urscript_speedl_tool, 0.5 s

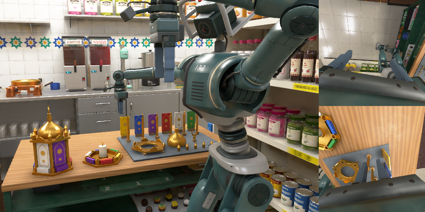R -230 344 1638, 0 100 0, -34 0 94, 26. L 10 54 668, 0 100 0, -17 0 99, 110. Base. Camera 538, 0 19 98, 100 1 0

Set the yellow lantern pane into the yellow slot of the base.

speedl(in_tool([-0.067, 0.107, 0.043, 0.00, 0.00, 0.00]), a=5) # right
rq_move(194) # right
speedl(in_tool([0.000, 0.000, 0.000, 0.00, 0.00, 0.00]), a=5) # left
rq_move(0) # left
set_base([0.000, 0.000, 0.000])
